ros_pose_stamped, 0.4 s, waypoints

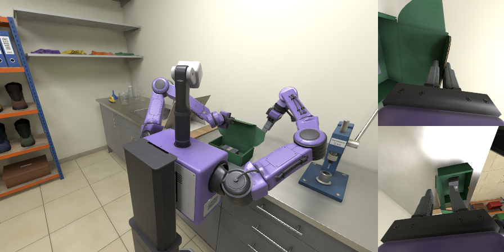R 567 -150 215, -1 34 -94, -100 1 2, 40. L 533 54 223, 97 2 -26, 26 0 97, 15. Base. Camera -376 -427 579, 68 63 -37, 68 -73 2
right_pose: {position: {x: 0.5665, y: -0.1500, z: 0.2147}, orientation: {x: -0.692, y: 0.701, z: 0.128, w: 0.116}}
right_gripper: {position: 0.0399}
left_pose: {position: {x: 0.5332, y: 0.0540, z: 0.2234}, orientation: {x: 0.558, y: 0.564, z: 0.437, w: 0.424}}
left_gripper: {position: 0.0150}
base: {forward: 0.0000, left: 0.0000, turn_left: 0.000}

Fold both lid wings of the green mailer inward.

right_pose: {position: {x: 0.5680, y: -0.1499, z: 0.2141}, orientation: {x: -0.689, y: 0.704, z: 0.128, w: 0.115}}
right_gripper: {position: 0.0397}
left_pose: {position: {x: 0.5366, y: 0.0503, z: 0.2534}, orientation: {x: 0.630, y: 0.635, z: 0.318, w: 0.312}}
left_gripper: {position: 0.0397}
base: {forward: 0.0000, left: 0.0000, turn_left: 0.001}
